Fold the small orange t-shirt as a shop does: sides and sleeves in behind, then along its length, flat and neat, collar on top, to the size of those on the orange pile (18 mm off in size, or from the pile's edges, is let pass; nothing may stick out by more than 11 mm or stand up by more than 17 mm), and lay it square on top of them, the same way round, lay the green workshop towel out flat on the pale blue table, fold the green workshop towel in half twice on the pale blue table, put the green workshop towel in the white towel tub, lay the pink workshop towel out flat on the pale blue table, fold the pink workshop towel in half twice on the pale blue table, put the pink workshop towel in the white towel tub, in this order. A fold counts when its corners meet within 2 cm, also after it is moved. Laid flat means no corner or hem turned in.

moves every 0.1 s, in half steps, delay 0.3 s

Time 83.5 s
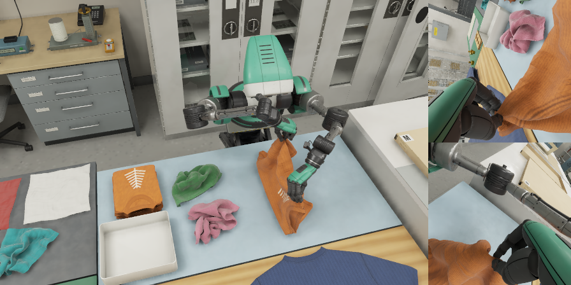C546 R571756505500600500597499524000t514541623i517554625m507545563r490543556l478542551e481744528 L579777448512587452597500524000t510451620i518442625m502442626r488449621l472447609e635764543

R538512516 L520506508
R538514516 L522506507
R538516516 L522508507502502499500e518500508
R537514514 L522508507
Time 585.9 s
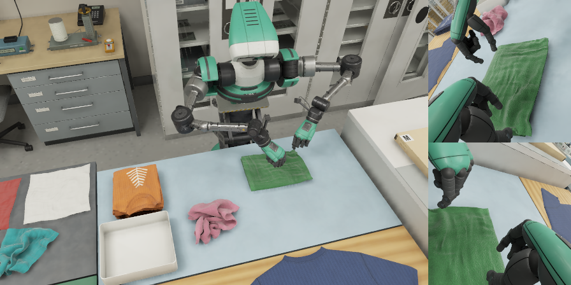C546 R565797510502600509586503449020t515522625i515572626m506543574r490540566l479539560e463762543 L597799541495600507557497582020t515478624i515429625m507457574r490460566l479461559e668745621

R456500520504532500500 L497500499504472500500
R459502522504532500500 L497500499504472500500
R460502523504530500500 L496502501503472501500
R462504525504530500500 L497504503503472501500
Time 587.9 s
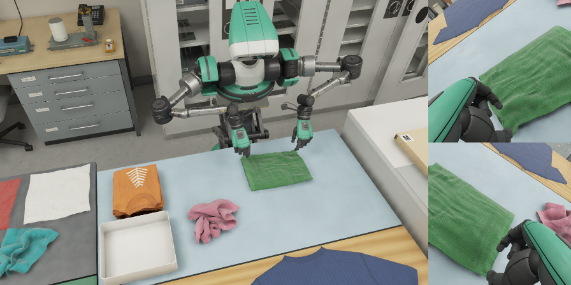C546 R536802532512598515524512404020t515522625i515572626m506543574r490540566l479539560e440762557 L595802543484598509487489599020t515478624i515429625m507457574r490460566l479461559e667743616

R500500500500502500500e501484508 L500500500e497478497
Re502478510 Le494472496
Re500474513 L501502502502500499500e493466494
R500502500e501470515 Le493462494
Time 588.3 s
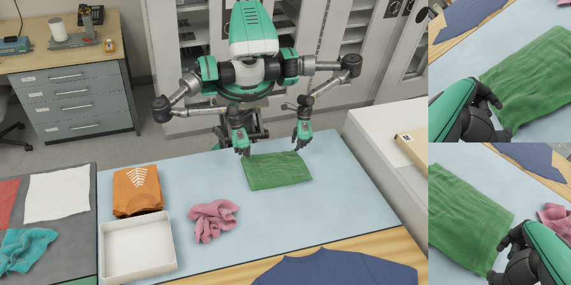C546 R536802532511598515523512404020t515522625i515572626m506543574r490540566l479539560e440759558 L595802543484598509487489599020t515478624i515429625m507457574r490460566l479461559e666739616

Re502468516 L500502500e491460493
Re502466516 Le491456493
Re502466516 Le491456493
Re503466514 Le490458491
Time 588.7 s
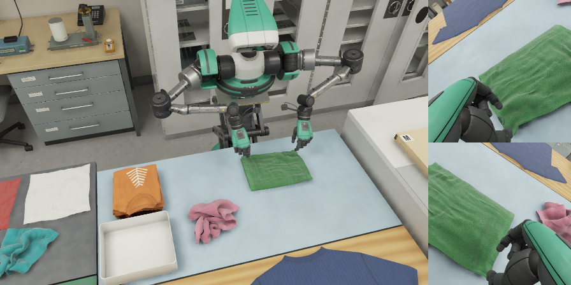C546 R537802532512598515523512403020t515522625i515572626m506543574r490540566l479539560e440753560 L595803543484598510487488598020t515478624i515429625m507457574r490460566l479461559e665732615

R500500500e503466514 L500500500e491462493
Re504468511 Le491464493
R500498500e504470511 Le491466493
Re503476509 L501500502e493472492
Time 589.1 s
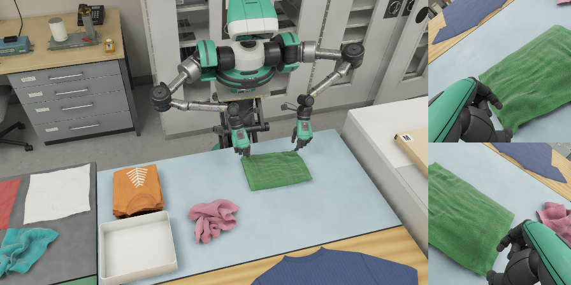C546 R536803532511598515523513403020t515522625i515572626m506543574r490540566l479539560e440746563 L595803543484598510487488598020t515478624i515429625m507457574r490460566l479461559e663724613

Re503480508 Le494478496
R500498500 L500498500
Re501490504 Le497488497
hold
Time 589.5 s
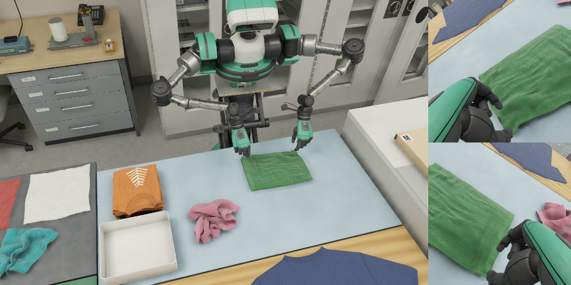C546 R536803532511598516523513403020t515522625i515572626m506543574r490540566l479539560e441741565 L595803543484598510487488598020t515478624i515429625m507457574r490460566l479461559e661718612

hold
hold
R500498500
hold
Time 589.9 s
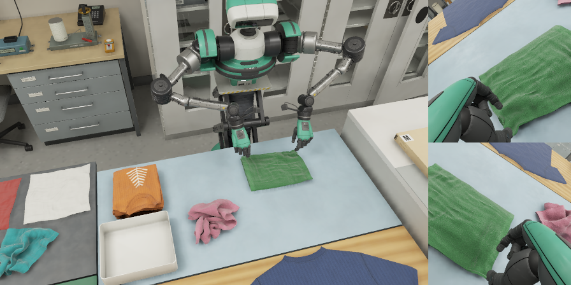C546 R537802532511598515523512403020t515522625i515572626m506543574r490540566l479539560e442740566 L595803543484598510487488598020t515478624i515429625m507457574r490460566l479461559e661716611

hold
R500500504496500500500 L501500502496498500500
R498502507493500498500 L500502506491498499500e503516509
R499506513489502498500 L501508508488498496500
R499508515484502497500 L503510509485498495500e509530518
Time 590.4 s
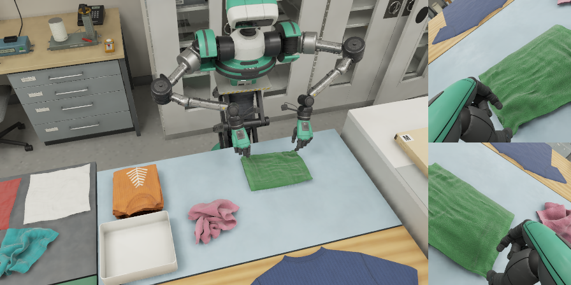C546 R537802532512598514523512403020t515522625i515572626m506543574r490540566l479539560e441740566 L595803543484598509487489598020t515478624i515429625m507457574r490460566l479461559e661716611

R497514516480502499500 L502514510481498494500e509536520
R497516516478502498500 L503516509479496495500e508540521
R499518515478504498500 L501516508479496495500e506536517
R500518513477504496500t500501500i500499500 L503516508479496495500e502530512
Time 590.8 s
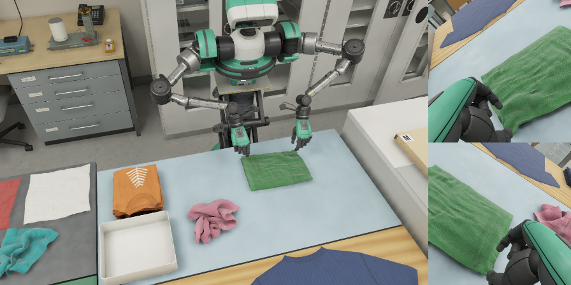C546 R536804534513599504522501402020t515522625i515572626m506543574r490540566l479539560e440742568 L595805544487599499485499599020t515478624i515429625m507457574r490460566l479461559e663722615

R500520513478504498500 L501518508476496494500e500524504
R500520511478502498500 L500520506476496494500
R498522507480502497500 L500520504479498495500
R500524504482502496500 L500522504479500495500
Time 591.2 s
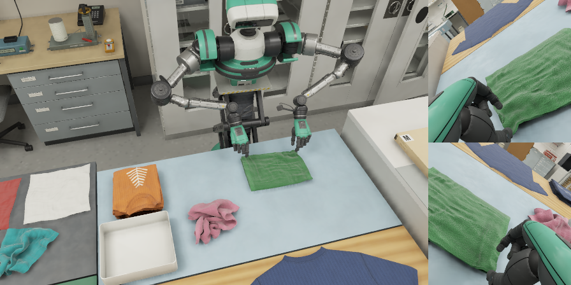C546 R536808536515598489520486403020t515523625i515571626m506543574r490540566l479539560e440747570 L596808545490598484482515597020t515478624i515429625m507457574r490460566l479461559e663728617

R499522503486502497500 L500522504482500496500
R500520500489500500500 L499520503483500495500
R500518500494500500500 L500514500486500497500
R501514502496500500500 L499510503491500499500
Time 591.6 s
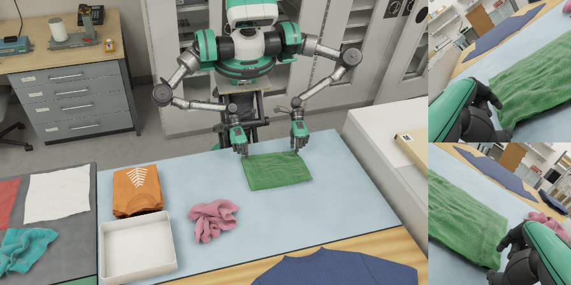C546 R536812537517596476518473405019t515523625i515571626m506543574r490540566l479539560e440751572 L596812545494595469482529594020t515478624i515429625m507457574r490460566l479461559e662733617

R500506500497500499500 L501506502496500500500
hold
hold
hold
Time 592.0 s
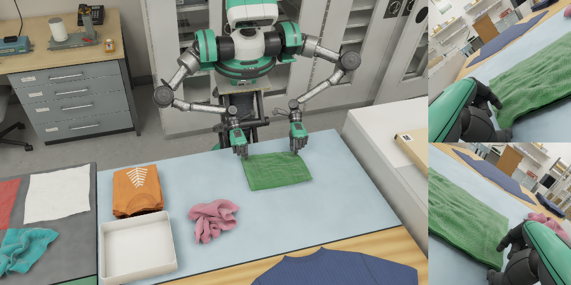C546 R536815537517595473518470406019t515523625i515571626m506543574r490540566l479539560e441753572 L596814545495593463483536592020t515478624i515429625m507457574r490460566l479461559e662736616

R500500500496500500500t500503499i500496499 L500502500494500500500t500497500i500503500
R500502500493500498500t501508498i501491498m500500498r500500499l500501498 L500504500489500498500t501492499i501508499m500500498r500500498l500500499
R501502502491500499500t500501500i500499500m500501500r500500501l501500500 L499504503486500497500t500499500i500501500m499500500r499500500l500500501
R501502502491500499500t500505499i500495499m500500499r500500499l501500499 L499504503486500497500t500494499i500506499m500500499r500500499l501500500
R501500502493500498500t500498501i499501501m500500501r500500501l500500501e503502497 L501504502484500497500t501489497i501511497m500500497r500499498l501500498
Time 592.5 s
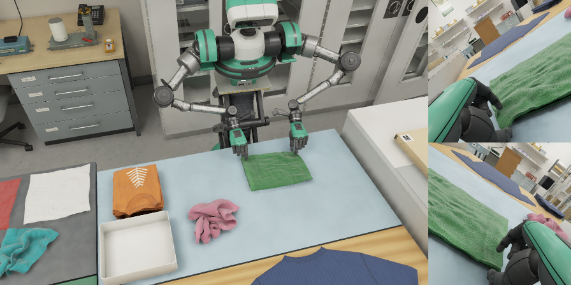C546 R536815537518594470518467407014t515526624i516567625m506543574r490540565l478539559e441754573 L596815545495591459483539590015t515474624i515432625m507457574r490460566l479461559e662737616

R498500501493502498500 L500504500486500497500t501488497i502512497r500500497
R499498498500500500500t500504499i500496499m499500500r500500499l500500499 L500500500496500500500t501486496i502513496m500500497r500500497l500500497
R499500498509500501500t500501500i500498500m500500501r499500500l501500500 L499496498507500502500t501488496i502512496m500500497r500500497
R500496496513500501500t500502500i500498500 L501496497514500503500t501489497m500500497r500500497l501499498
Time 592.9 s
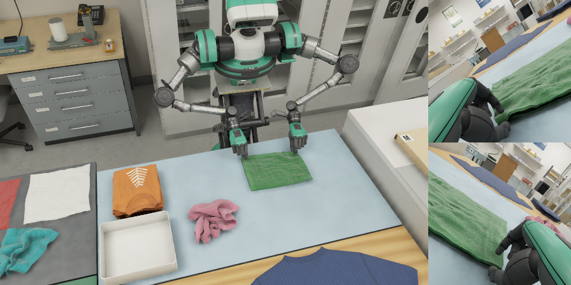C546 R536815537519592465517462409013t515527624i515566625m507543574r490540566l479539559e441754572 L596816545497587451484548586000t516464622i517443623m506457571r490459563l479460557e661740616

R500496496513500501500t500506499i501493498m500500498r500500499l500500499 L500496496514500503500i502511496m500500497r500500497l501499498
R500494496514500503500t500502500i500499500m500501500r501500500l500500501 L500494496514500503500m500500497l500499498
R501496497514500503500t500503499i500497499m500500499l500500499 L501494497516500503500t500492498i501509497m500500497r500499497l500500498
R501494497514500503500t499498501i499503501m500500501r500500501l500500501 L501494497516500503500t500495498i500507498m500500497l500500498
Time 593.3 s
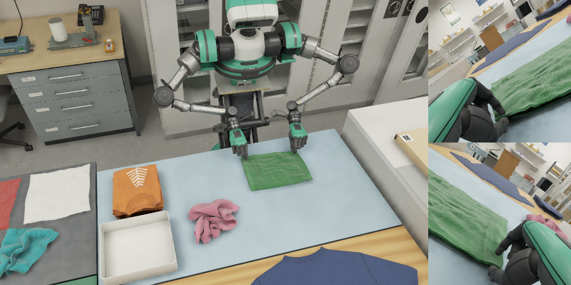C546 R536815536518594472517469407007t515531624i516561625m506543574r490540565l479539559e441753572 L596815545496590456483542589000t516461622i517444623m506457567r490460560l479460554e661738616

R501494497513500501500t500500501i500501500 L501494497514500503500t500494498m500499498l500499498
R500494496513500501500t501506499i501494499m500500499r500501498l500500499 L500494496514500503500r500499499
R500496496511500502500t500502501i500499501m500500501r500501500l501500500 L500494496514500503500t500492498i501507498m500499499
R500496496511500502500t500503499i500498500m499500500 L500496496516500503500t500491497i501508497r499499499
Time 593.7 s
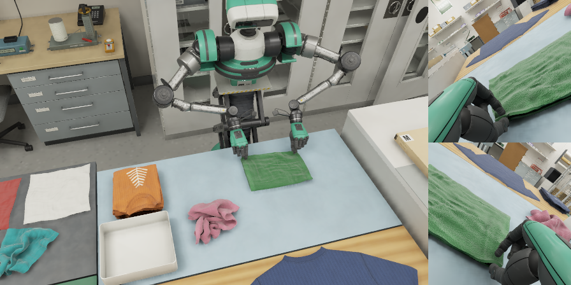C546 R537815536516597481518478404006t515531624i515561625m506543574r490540566l479539559e441751571 L596814545494594466482533593000t516462622i516444623m507456564r490459557l478459552e662736617

R501496497511500502500t499498501i499502501m500500501r500500501l500500501 L501496497516500503500t501488496i502511496r499499499
R501496497511500502500t500502499i500498499 L500496496514500503500
R501496497510500503500t500507498i501493498m500500498r500500498l500500498 L500496496514500503500t501486495i502513495
R501498497510500503500t500501500i500499500m500501500r500499500l501500500 L500496496514500503500t501485495i502514495r500499500
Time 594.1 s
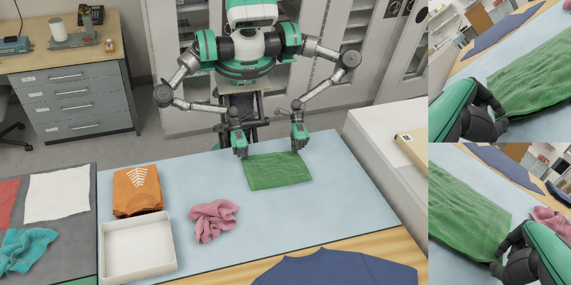C546 R537814535515598489518487403001t515535624i516559625m506543574r490541566l479539559e441749569 L596814544492597476482522596000t516462623i516445624m507455563r490458556l478458551e662733616

R500498496509500501500t501507498i501494498m500500499r500500499l500500499e504488492 L499496496514500503500t501484494
R500498496509500501500t501514495i502487495m500500497r500500497l500500498 L500496496513500501500t502483494i503516494
R499498498507500502500t502518493i503483493l501500497 L500496496511500502500t502482493i503516493
R502498499500500500500i503484493m500500497r500500497 Li503516493
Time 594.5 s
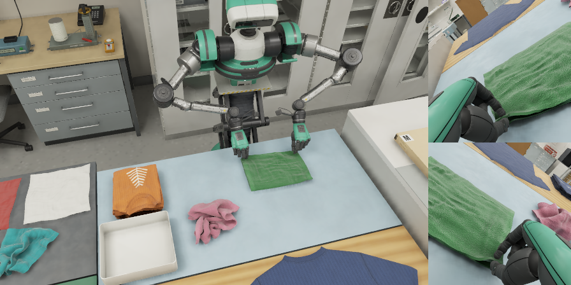C546 R537814535513599496518493402000t515538623i516556624m506544573r490540565l479539559e442748568 L596813544490598485481513597000t516463623i516445624m507455563r490457556l478458551e662731615

R501496497493500498500m500500497r500500497l501501498 L501498497500500500500t501481493
R500498500491500499500i503484493m500500497l500500498 L501498497495500498500
R500498500491500499500m500500497r499500497l500500498 Li502517493
Rm500500497l500500498 L499500498
